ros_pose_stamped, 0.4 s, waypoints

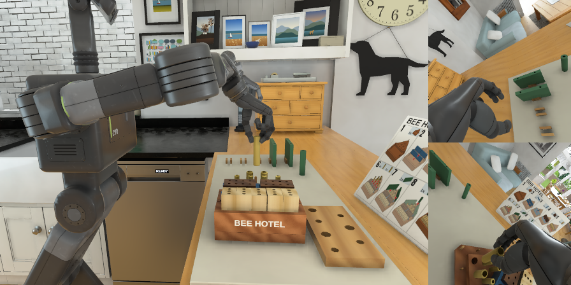R 466 39 218, 0 -1 -100, 97 23 0, 11, tips 16 33 125, 21 59 127, 4 59 125, -10 40 66, -21 39 60. L 470 498 265, 0 0 -100, -94 -34 0, 44, tips 15 -17 125, 24 -76 126, 6 -76 125, -10 -40 67, -21 -39 60. Base. Camera 408 -805 404, -8 97 -23, 100 7 -2
right_pose: {position: {x: 0.4661, y: 0.0391, z: 0.2178}, orientation: {x: 0.622, y: 0.783, z: -0.004, w: 0.001}}
right_gripper: {position: 0.0113}
right_thumb: {thumb_x: 0.0159, thumb_y: 0.0327, thumb_z: 0.1247}
right_index: {index_x: 0.0208, index_y: 0.0589, index_z: 0.1265}
right_middle: {middle_x: 0.0037, middle_y: 0.0590, middle_z: 0.1249}
right_ring: {ring_x: -0.0098, ring_y: 0.0403, ring_z: 0.0663}
right_little: {little_x: -0.0210, little_y: 0.0388, little_z: 0.0596}
left_pose: {position: {x: 0.4702, y: 0.4980, z: 0.2649}, orientation: {x: -0.818, y: 0.576, z: -0.002, w: 0.001}}
left_gripper: {position: 0.0441}
left_thumb: {thumb_x: 0.0155, thumb_y: -0.0170, thumb_z: 0.1248}
left_index: {index_x: 0.0236, index_y: -0.0758, index_z: 0.1258}
left_middle: {middle_x: 0.0060, middle_y: -0.0764, middle_z: 0.1255}
left_ring: {ring_x: -0.0099, ring_y: -0.0401, ring_z: 0.0665}
left_little: {little_x: -0.0210, little_y: -0.0393, little_z: 0.0598}
base: {forward: 0.0000, left: 0.0000, turn_left: 0.000}

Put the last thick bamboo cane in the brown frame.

right_pose: {position: {x: 0.4659, y: 0.0386, z: 0.1701}, orientation: {x: 0.621, y: 0.783, z: 0.027, w: -0.021}}
right_gripper: {position: 0.0000}
right_thumb: {thumb_x: 0.0167, thumb_y: 0.0484, thumb_z: 0.1195}
right_index: {index_x: 0.0201, index_y: 0.0500, index_z: 0.1237}
right_middle: {middle_x: 0.0044, middle_y: 0.0527, middle_z: 0.1218}
right_ring: {ring_x: -0.0092, ring_y: 0.0404, ring_z: 0.0661}
right_little: {little_x: -0.0215, little_y: 0.0388, little_z: 0.0596}
left_pose: {position: {x: 0.4700, y: 0.4982, z: 0.2649}, orientation: {x: -0.818, y: 0.576, z: -0.003, w: 0.001}}
left_gripper: {position: 0.0439}
left_thumb: {thumb_x: 0.0154, thumb_y: -0.0171, thumb_z: 0.1248}
left_index: {index_x: 0.0230, index_y: -0.0764, index_z: 0.1260}
left_middle: {middle_x: 0.0062, middle_y: -0.0765, middle_z: 0.1255}
left_ring: {ring_x: -0.0099, ring_y: -0.0401, ring_z: 0.0667}
left_little: {little_x: -0.0215, little_y: -0.0394, little_z: 0.0598}
